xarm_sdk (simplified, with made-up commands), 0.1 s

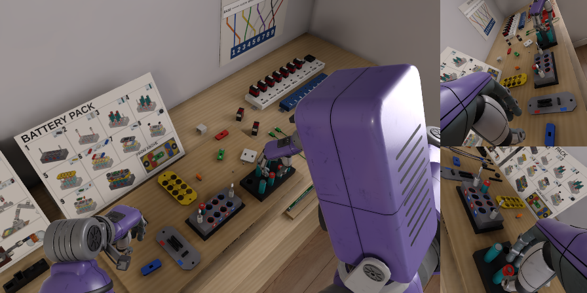R 433 -241 94, 0 0 -100, 81 59 0, 22, tips 15 28 124, 23 65 125, 6 65 125, -10 40 66. L 487 207 184, 0 0 -100, -46 89 0, 19, tips 15 -30 124, 24 -63 125, 6 -64 125, -10 -40 66. Base. Camera 108 333 889, 47 -49 -73, -70 -71 3
right.set_servo_cartesian([433.4, -241.1, 94.4, -179.9, 0.0, 126.1])
right.set_gripper_position(193)
right.move_thumb(15.4, 28.2, 124.5)
right.move_index(23.4, 65.1, 125.3)
right.move_middle(5.9, 65.0, 124.9)
right.move_ring(-10.1, 40.4, 65.7)
left.set_servo_cartesian([486.5, 207.4, 184.0, -179.9, 0.1, -152.4])
left.set_gripper_position(169)
left.move_thumb(15.2, -29.7, 124.2)
left.move_index(24.0, -63.4, 125.2)
left.move_middle(5.8, -64.3, 125.1)
left.move_ring(-10.1, -40.0, 65.7)
base.move(0.0, 0.0, 0.0)

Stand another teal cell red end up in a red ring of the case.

right.set_servo_cartesian([433.4, -241.1, 88.4, -180.0, 0.1, 126.1])
right.set_gripper_position(121)
right.move_thumb(15.4, 33.3, 124.4)
right.move_index(23.4, 60.1, 125.3)
right.move_middle(5.9, 61.0, 124.9)
right.move_ring(-10.2, 40.2, 65.6)
left.set_servo_cartesian([486.4, 207.2, 184.1, -179.9, 0.1, -152.4])
left.set_gripper_position(171)
left.move_thumb(15.4, -29.8, 124.2)
left.move_index(23.9, -63.1, 125.1)
left.move_ring(-10.1, -40.1, 65.6)
base.move(0.1, 0.0, 0.0)
